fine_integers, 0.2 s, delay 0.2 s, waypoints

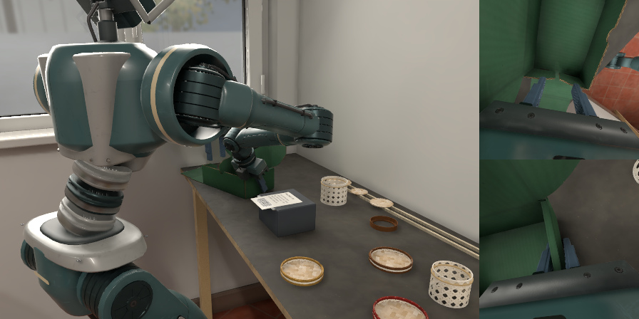R 499 -36 22, 51 -6 -86, -13 -99 0, 18. L 514 170 93, -1 -7 -100, -99 12 0, 51. Base. Camera -417 -701 454, 74 61 -29, 63 -78 -2
49871,-3619,2221,29959,-1960,8197,1848,51429,17035,9279,20474,-23141,646,5124,0,0,0

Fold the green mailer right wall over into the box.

49858,-3687,3712,29871,-2037,8578,1348,49257,18317,10963,23447,-20189,514,4125,27,-68,2
